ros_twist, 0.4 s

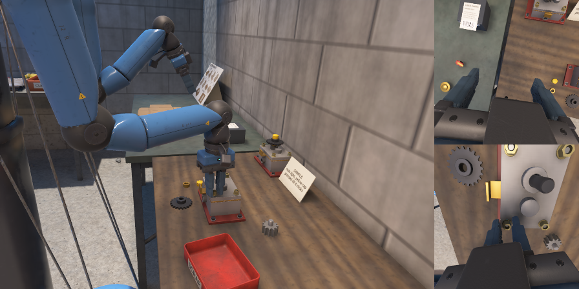R 433 -53 89, 0 0 -100, 97 23 0, 21. L 412 350 318, 43 16 -89, 4 -99 -16, 94. Base. Camera 257 -781 517, 22 91 -36, 97 -22 4

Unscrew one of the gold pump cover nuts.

right_twist: {linear: {x: 0.000, y: 0.000, z: 0.001}, angular: {x: 0.00, y: 0.00, z: -2.19}}
right_gripper: {position: 0.021}
left_twist: {linear: {x: 0.000, y: 0.000, z: 0.000}, angular: {x: 0.00, y: 0.00, z: 0.00}}
left_gripper: {position: 0.094}
cmd_vel: {linear: {x: 0.000, y: 0.000}, angular: {z: 0.000}}
